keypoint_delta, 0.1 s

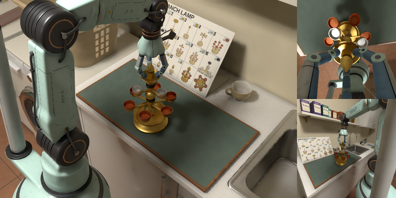R 7 744 918, -1 100 0, 13 0 -99, 34, tips 0 -25 147, 22 12 146, -22 13 147. Base. Camera 1014, 0 69 72, 100 0 0

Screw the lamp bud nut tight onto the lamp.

R500500499475500497526501507t500499500i500500500m500500500 B500500500
